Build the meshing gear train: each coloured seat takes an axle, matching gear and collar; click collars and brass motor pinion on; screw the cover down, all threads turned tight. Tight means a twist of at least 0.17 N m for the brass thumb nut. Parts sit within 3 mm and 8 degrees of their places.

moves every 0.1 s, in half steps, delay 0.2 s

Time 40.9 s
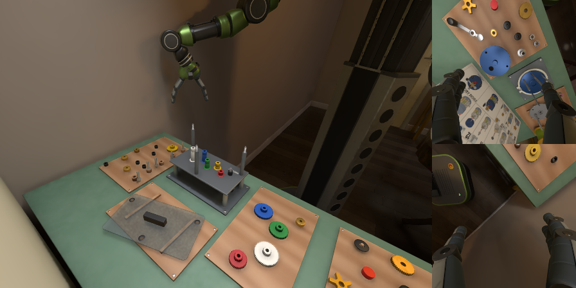C532 R476575460500600500403500476126t500425646i512574647m488574647e536489481 L612569264500600500597500525126t500575645i512426647m488426647e621510343

R505498503 L501498503
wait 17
R502496504499502502500t500501500i500499500m500499500 L502496504499502502500t500499500i500501500m500501500
R501500503503510506500t500509500i500491500m500491500 L499492511500510504500t500491500i500509500m500509500
R500504500509520512500t500512500i500488500m500488500 L494486522502524508500t500488500i500512500m500512500
R498506499513538521500t500511500i500489500m500489500 L480478544504544514500t500489500i500511500m500511500
R501504498517552531500t500510499i500490499m500490499 L465470561504560516500t500489500i500511500m500511500
R509498505517564535500t500511500i500489500m500489500 L450466580504572516500t500489500i500511500m500511500
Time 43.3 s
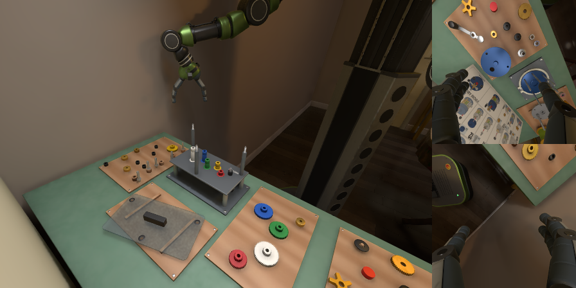C532 R476575460497600502402498480115t500433646i512565647m488565647e538491482 L612569265498600500598502520116t500567646i512434647m488434647e621512345

R517488510516570537500t500511500i500489500m500489500 L438462591504578514500t500489500i500511500m500511500
R525480517512574535500t500512500i500488500m500488500 L428462602503580511500t500489500i500511500m500511500
R530474520509576533500t500511500i500489500m500489500 L420462608502582508500t500489500i500511500m500511500
R534470524504578530500t500511500i500489500m500489500 L417464614502582508500t500489500i500511500m500511500
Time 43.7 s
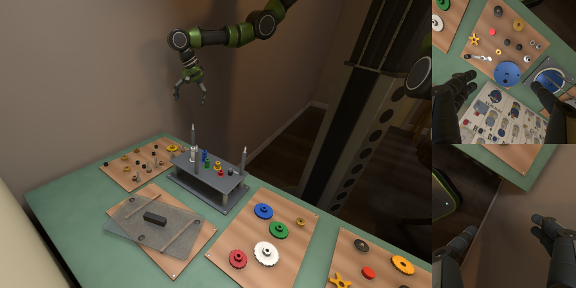C532 R475576460483597515402481511089t500446646i512552647m488552647e548504483 L604564276490599505598510484089t500554646i512448647m488448647e622519357

R538466526500578528500t500512500i500488500m500488500 L414466619501582505500t500489500i500511500m500511500
R540460530497578526500t500512500i500488500m500488500 L412468622501582505500t500489500i500512500m500512500
R544458532493578524500t500512500i500488500m500488500 L412470625500582504500t500488500i500512500m500512500
R545456535492580523500t500512500i500488500m500488500 L413470628499582502500t500488500i500512500m500512500
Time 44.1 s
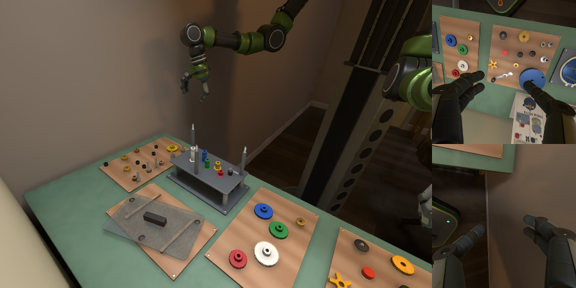C532 R481570464475592529424463553058t500462646i512537647m488537647e564516489 L589558296490599511577515438060t500539646i512462647m488462647e622526374

R545456537488580521500t500513500i500487500m500487500 L415472629499582502500t500487500i500513500m500513500
R543454538486580520500t500513500i500487500m500487500 L417472630499582502500i500509500m500509500
R541454537483578518500t500504499i500497499m500497499 L418474631499582502500t500494498i500505499m500505499
R538454534481578517500t500509497i500493498m500493498 L422476633496580502500t500496500i500504500m500504500
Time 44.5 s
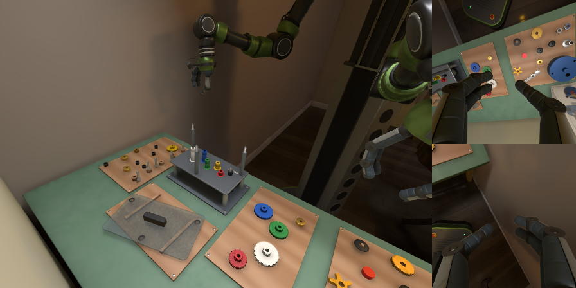C532 R488563469477591535459458581028t500477646i512522647m488522647e574523493 L574553316496599514541514410030t500524646i512477647m488477647e624529385

R538456534479578516500t500503499i500498499m500498499 L425478632496580502500t500495499i500504499m500504499
R536456534480580514500t500508498i500493499m500493499 L425480630495580501500t500490497i500508498m500508498
R537458533479580513500t500511496i500491497m500491497 L427480631495582501500t500498499i500502499m500502499
R535460532477578512500t500499501i500499501m500499501 L427482631493582500500t500495499i500505499m500505499
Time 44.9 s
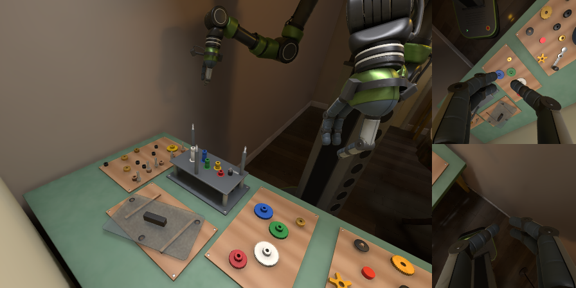C532 R494556475484593534502466594014t500485644i512516646m488516646e582526498 L561549337501599512497512401019t500518645i512482646m488482646e626530392

R534462529475578511500t500500501i500500501m500500501 L429482632493582500500t500504502i500498501m500498501
R535464527476578509500t500493503i500504502m500504502 L428484634492580502500
R538464526476578509500 L428484634489580503500
R540466523474578508500 L427484636488580505500
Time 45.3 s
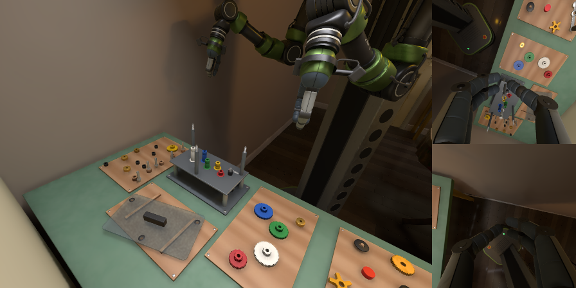C532 R499550479491596528540478589007t500489644i512512646m488512646e588528500 L551547356506600507458508410011t500514644i512486645m488486645e627530395

R542470519475576507500 L429484632488578505500t500501500
R539474513478566506500 L439486615488566505500
R532482509484550504500 L452490588491550504500
R520488505490532501500 L469494554495530504500
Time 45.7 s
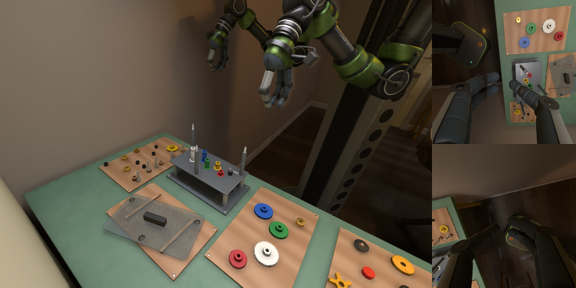C532 R505545483496599516578493562013t500485645i512514646m488514646e596530503 L538544380505600496419502441017t500518645i512483646m488483646e624530398

L485496526
hold
hold
L502498501500500500500
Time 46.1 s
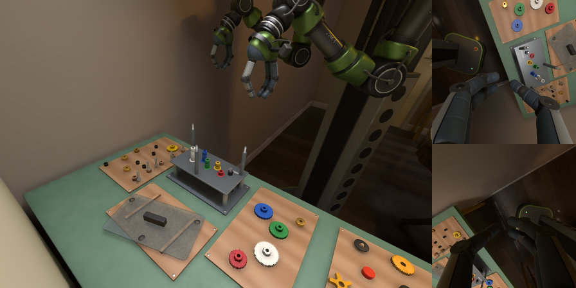C532 R508543484498599510588497547013t500485645i512514646m488514646e598530503 L532543388502600491410498456018t500518645i512483646m488483646e622529399

hold
hold
hold
L503500499
R504498500
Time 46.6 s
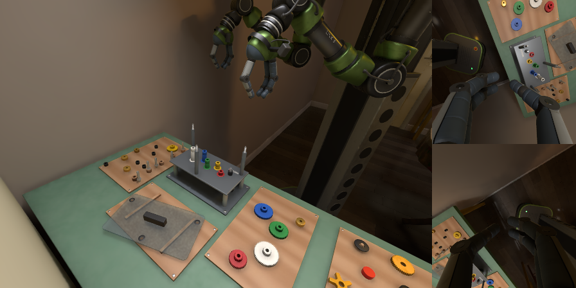C532 R509543484498599510588497547013t500485645i512514646m488514646e598530503 L532543389502600492410498456018t500518645i512483646m488483646e622529399

L505498499
L504498500
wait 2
R502500501
R502508501e500510500 L503508499e498510499
R503524499e500526500 L503524499e498526499
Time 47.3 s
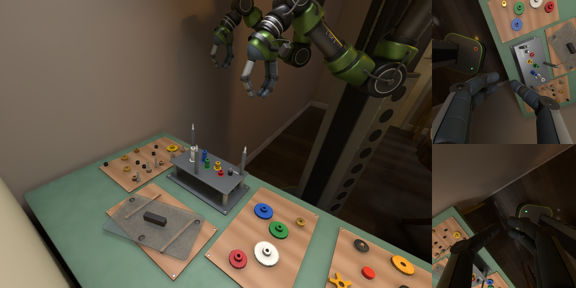C532 R509543484498599510588497547013t500485645i512514646m488514646e598530503 L532543389502600492410498456018t500518645i512483646m488483646e623529399

R503544499e502542501 L503544499e500542500
R503560499e504552500 L502560501e503552499
R502564501e504556500 L502564501e503556499
R502562501e504556500 L502564501e503556499
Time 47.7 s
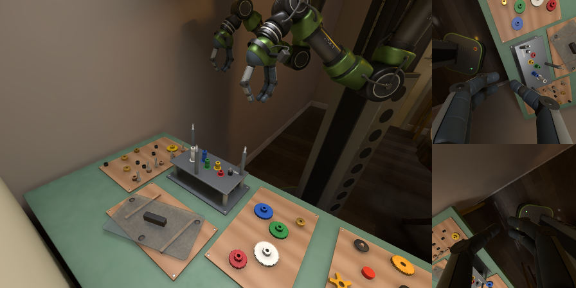C532 R509547484498599510588497547013t500485645i512514646m488514646e599533503 L532547389502600492410498456018t500518645i512483646m488483646e623533399

R502556501e502556501 L502556501e500556500
R503548499e498554499 L503548499e496554500
R503532499e492548498 L503532499e491546499
hold
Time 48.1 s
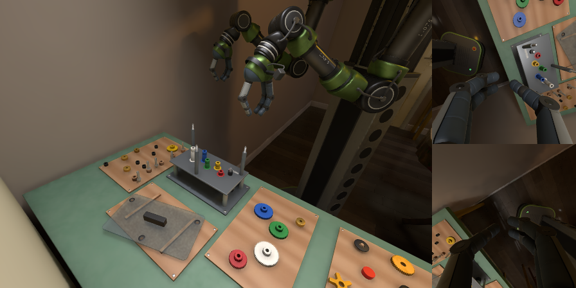C532 R509558484498599510588497547013t500485645i512514646m488514646e599542504 L532558389503600492410499456018t500518645i512483646m488483646e623542399

hold
hold
hold
B501500501
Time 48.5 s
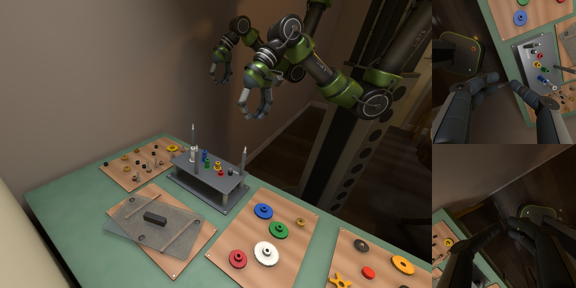C532 R509560484498599510588497547013t500485645i512514646m488514646e598548503 L532561388502600492410498456018t500518645i512483646m488483646e623547399

B504497507
B511492519
B520487532
B528483544
B534479555
